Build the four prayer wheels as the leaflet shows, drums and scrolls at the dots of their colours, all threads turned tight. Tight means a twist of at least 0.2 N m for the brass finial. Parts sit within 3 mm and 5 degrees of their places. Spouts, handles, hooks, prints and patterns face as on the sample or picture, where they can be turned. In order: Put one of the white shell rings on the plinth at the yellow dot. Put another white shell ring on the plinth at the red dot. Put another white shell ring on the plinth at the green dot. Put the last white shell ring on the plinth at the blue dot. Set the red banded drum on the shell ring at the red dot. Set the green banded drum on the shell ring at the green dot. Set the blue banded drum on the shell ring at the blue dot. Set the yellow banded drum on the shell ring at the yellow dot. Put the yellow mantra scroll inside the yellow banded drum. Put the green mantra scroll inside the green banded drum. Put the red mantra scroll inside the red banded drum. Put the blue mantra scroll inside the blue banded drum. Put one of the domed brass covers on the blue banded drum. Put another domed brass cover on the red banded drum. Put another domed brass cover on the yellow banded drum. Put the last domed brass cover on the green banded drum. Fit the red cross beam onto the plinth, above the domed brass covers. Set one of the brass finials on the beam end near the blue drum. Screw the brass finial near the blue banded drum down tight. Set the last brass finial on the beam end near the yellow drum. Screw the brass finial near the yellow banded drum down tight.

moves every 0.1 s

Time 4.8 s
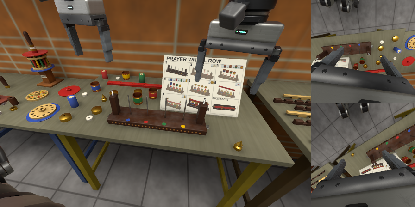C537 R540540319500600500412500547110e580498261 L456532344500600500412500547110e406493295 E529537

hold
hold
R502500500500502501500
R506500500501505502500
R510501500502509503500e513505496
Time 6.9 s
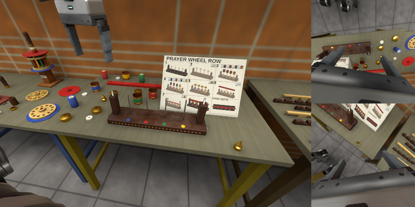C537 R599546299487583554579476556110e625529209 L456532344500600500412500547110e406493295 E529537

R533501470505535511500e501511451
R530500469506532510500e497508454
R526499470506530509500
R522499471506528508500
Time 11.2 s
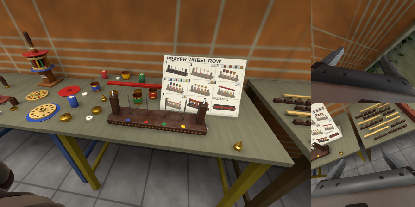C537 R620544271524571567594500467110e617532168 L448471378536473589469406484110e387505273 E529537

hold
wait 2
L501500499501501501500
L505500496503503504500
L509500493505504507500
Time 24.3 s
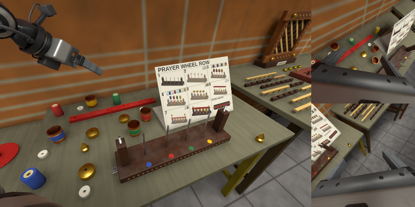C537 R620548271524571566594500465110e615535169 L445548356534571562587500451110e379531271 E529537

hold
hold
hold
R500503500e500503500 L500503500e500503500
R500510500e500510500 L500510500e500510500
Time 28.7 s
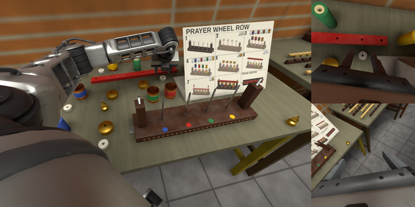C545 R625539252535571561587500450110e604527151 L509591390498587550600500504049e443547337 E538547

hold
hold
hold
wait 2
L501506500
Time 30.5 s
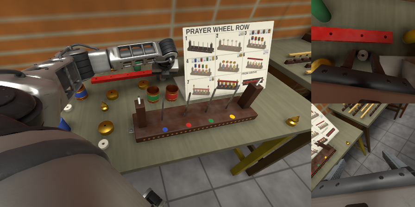C545 R625539252535571561587500450110e604527151 L510600390499587550600499504038e444551336 E538547

L500500500
L500500500500500500494
hold
L500500500500500500494
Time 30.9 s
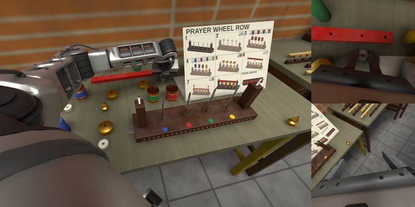C545 R625539252535571561587500450110e604527151 L510600390499587550600499504029e444551336 E538547

hold
L500500500500500500494
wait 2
L500493500
L499486499
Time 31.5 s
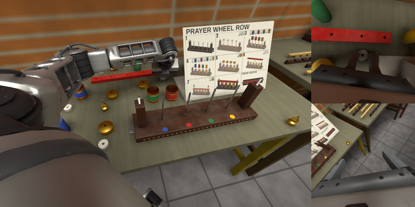C545 R625539252535571561587500450110e604527151 L510598390499587550600499504029e444550336 E538547

L493478493
L486472485
L483465479500502500500
L485459475500503500500
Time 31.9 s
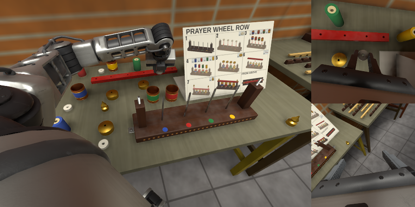C545 R625539252535571561587500450110e604527151 L504584383500586550600499502029e437546336 E538547

L491456473499504501500
L498456472499505501500
L510458471500505500500
L521461472500505500500
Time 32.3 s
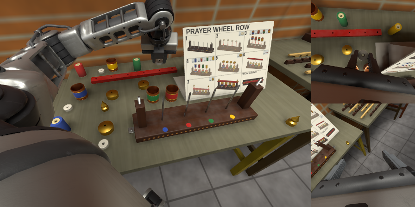C545 R625539252535571561586500450110e604527151 L506565371503586550600499495029e434540336 E538547

L533468474500506500500e533487511
L542476477500506500500e537480511
L547482480499506500500e539475509
L550487482499507500500e541475506
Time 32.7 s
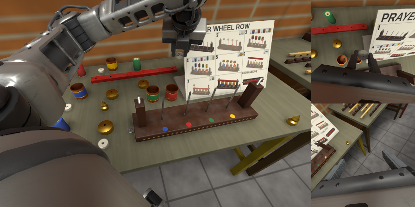C545 R625538252535571561586500450110e604527151 L524555361507587549599500485029e449531340 E538547

Re498495497 L552493483500507500500e542477502
L552498484500506499500e542481499
L552501484500505499500e543491496
L551503482500505499500e545496493
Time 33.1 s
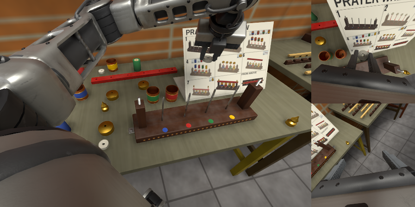C545 R625539252535571561586500450110e603527151 L547555353512587548597500477029e469524340 E538547

L549506479501505500500
L546508476501505500500
L536512470500504500500
L525512467500503499500
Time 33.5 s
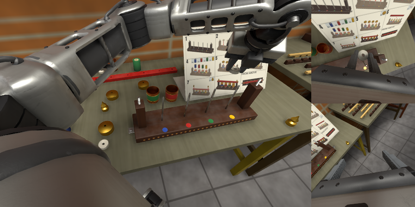C545 R625539252535571561586500450110e603527151 L565559341515587548596500471029e487525335 E538547

L512508474
L502505484
L498503492
L499501495
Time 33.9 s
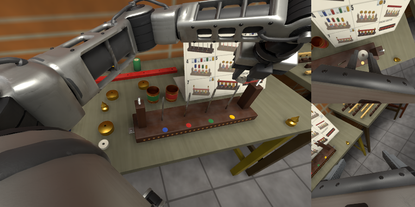C545 R625539252535571561587500450110e604527151 L566561335516586548595499470029e491526333 E538547

hold
hold
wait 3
L500503499
L501506497
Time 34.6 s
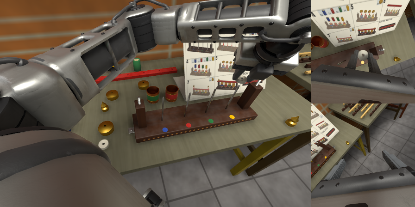C545 R625539252535571561587500450110e604527151 L566562334516586548595499470029e491526333 E538547

L501508497
L501509499
L500509500
L500511500
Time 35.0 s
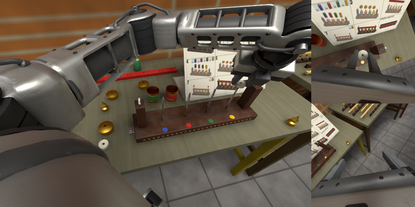C545 R625539252535571561586500450110e604527151 L567565334516586548595499470029e491528333 E538547

L500517500
L500524500
L500530501
L500534500
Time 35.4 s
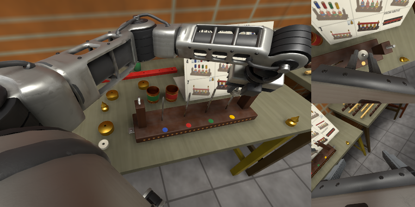C545 R625539252535571561587500450110e604527151 L567575334516586548595499470029e491533333 E538547

L500535500
L500533500
L500526500
L500518500
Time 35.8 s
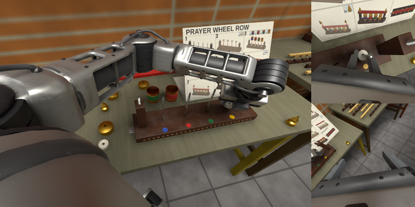C545 R625539252535571561587500450110e604527151 L567589334516586548595499470029e490540333 E538547

L500511500
L500507500
hold
L500501500
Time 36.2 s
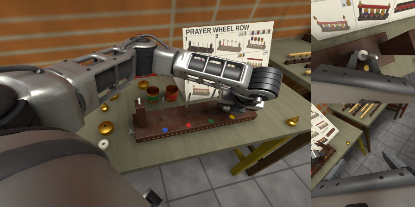C545 R625539252535571561587500450110e604527151 L567593334516586548595499470029e490542332 E538547

hold
hold
L500500500499500500515
hold
L500500500500500500500
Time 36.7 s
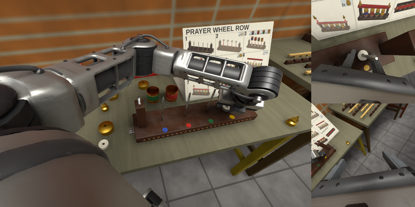C545 R625539252535571561587500450110e604527151 L567593334516587547595499470044e490542332 E538547

hold
L500496500
L500490500
L500479500
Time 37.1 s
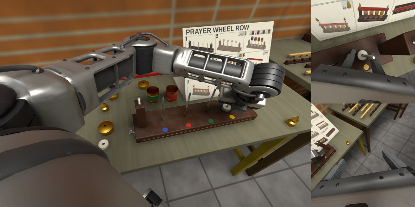C545 R625539252535571561587500450110e604527151 L567590334516587547595499470044e490541333 E538547

L500466500
L498458500
L496454500
L487456501
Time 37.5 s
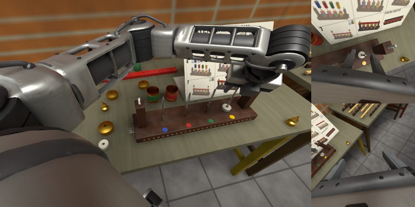C545 R625539252535571561587500450110e604527151 L565571334516587547595499470044e490533334 E538547

L473460502e479478509
L461467503500503500500e465473512
L454475502499509500500e451478513
L450484501498513501500
